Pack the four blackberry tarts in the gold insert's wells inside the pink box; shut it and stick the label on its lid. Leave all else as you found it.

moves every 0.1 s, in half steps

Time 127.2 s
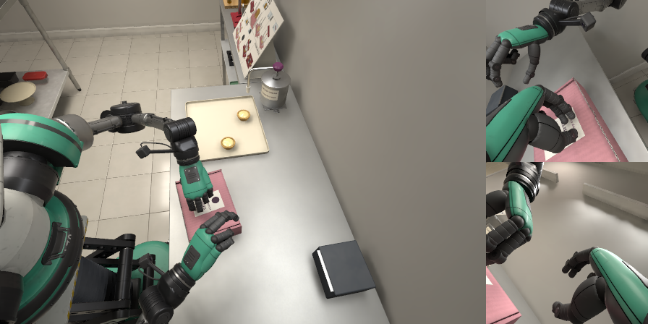C555 R493649306571545555518414548049t515515624i523579625m507579625r490540566l479539560e413683205 L467665332500600500466500594014t515468624i524439626m506439625r491460566l479461560e405654404

L509508485
L503518493
L500516500
L499508502
hold
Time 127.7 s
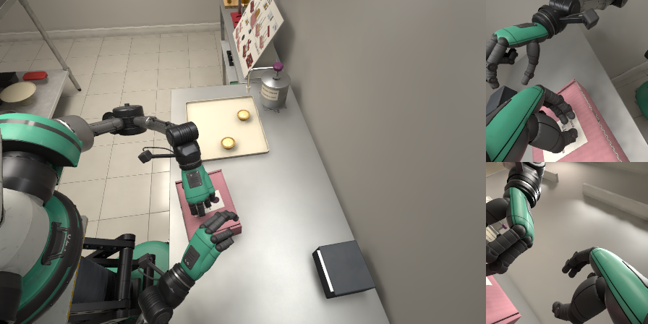C555 R492648306571545555518414548049t515515624i523579625m507579625r490540566l479539560e413683205 L469667330501600500466500594013t515467624i524439626m506439625r491460566l479461560e406655403

hold
R504490497t500497500i500503500m500503500 L500480500t500503500i500498500m500497500
R506480496t500495500i500505500m500506500 L499452502t500510500i500491500m500490500
R508472493 L497434507498498499500t500515500i500486500m500486500
R506472492 L488438516498496499500t500517500i500484500m500484500
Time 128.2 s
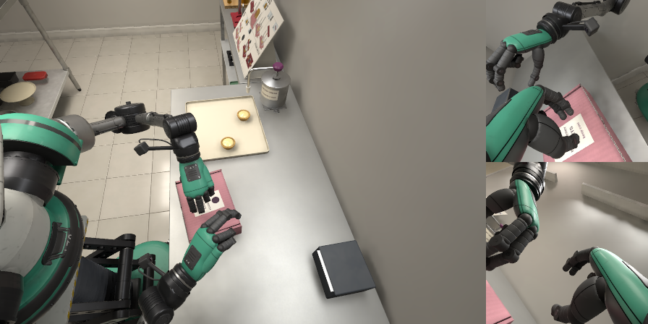C555 R494646305570545555518414548058t515511624i523583625m507584625r490540566l479539560e415682204 L468660331500600500466501594031t515476624i524430626m506430625r491460566l479461560e409653403

R503472493i500501500 L475450539499490497500t500515500i500485500m500486500
R504476495 L462460562497484496500
R503484499 L449464580495480496500
R500494500 L445464585494478495500
L448468579496480494500
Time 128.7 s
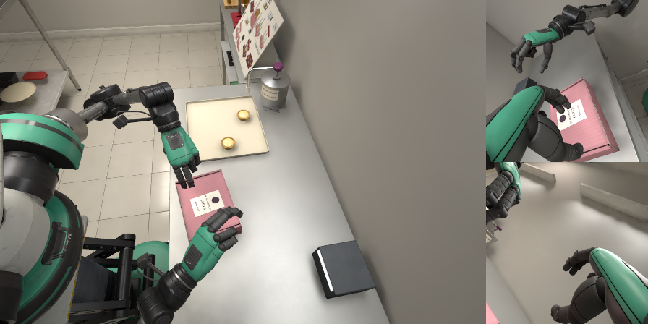C555 R495641305570545555518414548060t515510624i523584625m507585625r490540566l479539560e419680203 L458648348505600496452506588060t515491624i524415626m506416625r491460566l479461560e391644413

L455470567498482495500e402470521
R501500498 L459470565497484496500e439532494
L455468572495482496500e456570475
L456470576495480496500e464566472
L461476564499484497500
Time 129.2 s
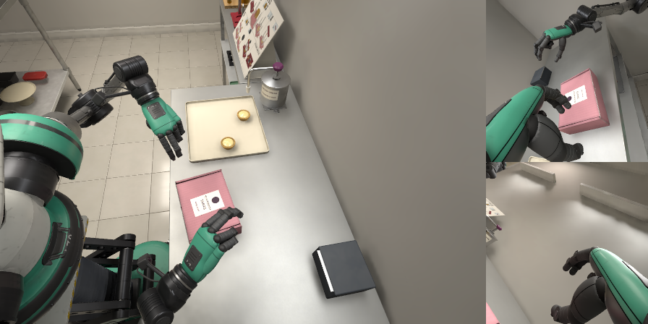C555 R495641304570545555518414548060t515510624i523584625m507585625r490540566l479539560e419680203 L448640365511599494439511579060t515491624i524415626m506416625r491460566l479461560e374650412

L472486540500490500500
L487492518
L497498505
hold
hold
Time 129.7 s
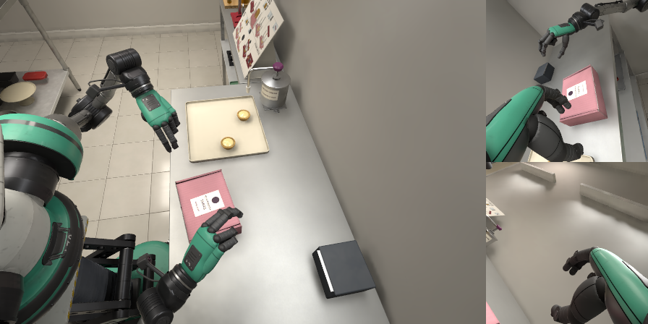C555 R495641304570545555518414548060t515510624i523584625m507585625r490540566l479539560e419681203 L445639369511599495437511577060t515491624i524415626m506416625r491460566l479461560e372654411

hold
hold
hold
hold
hold
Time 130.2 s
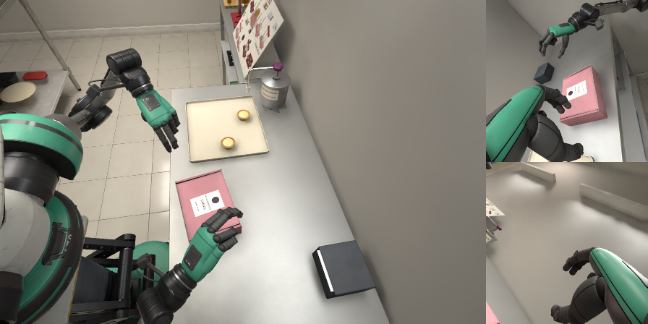C555 R495641304570545555518414548060t515510624i523584625m507585625r490540566l479539560e419681203 L445639369511599495437511577060t515491624i524415626m506416625r491460566l479461560e372653411

hold
hold
hold
hold
hold
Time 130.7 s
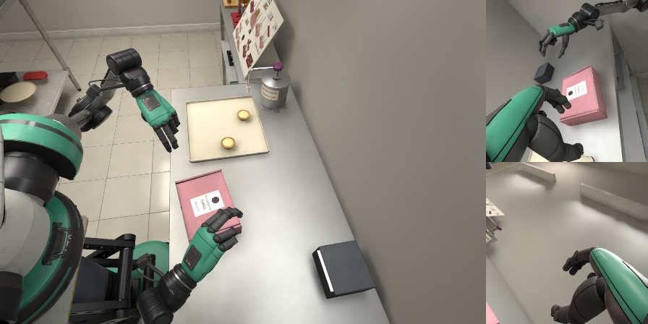C555 R495641304570545555518414548060t515510624i523584625m507585625r490540566l479539560e419681203 L445639369511599495437511577060t515491624i524415626m506416625r491460566l479461560e372653411

done
